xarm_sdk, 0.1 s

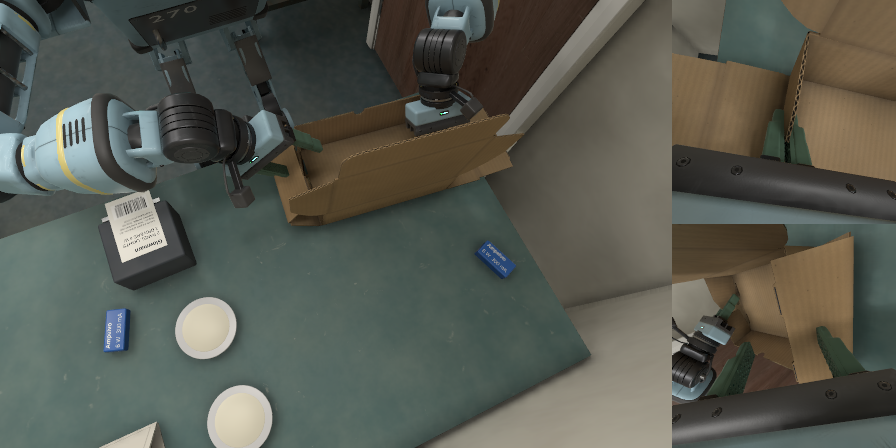R 503 49 126, 6 67 -74, -7 -74 -67, 72. L 557 323 25, 54 -6 -84, -11 -99 0, 3. Base. Camera 820 -53 738, -28 18 -94, 41 91 5
right.set_servo_cartesian([502.8, 48.9, 125.8, -137.8, 0.0, -5.3])
right.set_gripper_position(560)
left.set_servo_cartesian([557.0, 322.8, 24.9, -179.9, -32.9, -6.4])
left.set_gripper_position(19)
base.move(0.0, 0.0, 0.0)

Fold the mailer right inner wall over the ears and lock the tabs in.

right.set_servo_cartesian([506.4, 76.1, 130.1, -137.7, 0.1, -5.3])
right.set_gripper_position(558)
left.set_servo_cartesian([557.6, 322.8, 10.4, -180.2, -34.8, -5.9])
left.set_gripper_position(31)
base.move(0.0, 0.1, 0.0)
